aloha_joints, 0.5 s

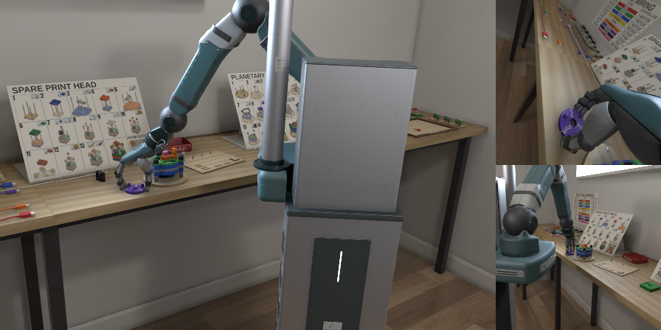R joints -81 39 112 -8 0, 135 557 14, 0 0 -100, 16 99 0, 56, tips 15 12 125, 24 84 125, 6 82 125. Torso joints 610. Base. Camera -1191 221 558, 94 1 -33, 2 -100 4
[-1.409, 0.679, 1.950, -0.131, 0.004, 0.58, 0.015, 0.012, 0.125, 0.024, 0.084, 0.125, 0.006, 0.082, 0.125, 0.610, 0.000, 0.000, 0.000]

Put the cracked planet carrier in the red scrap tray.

[-1.408, 0.656, 1.956, -0.114, 0.003, 0.36, 0.015, 0.022, 0.124, 0.023, 0.076, 0.125, 0.006, 0.074, 0.124, 0.609, 0.000, 0.000, 0.000]
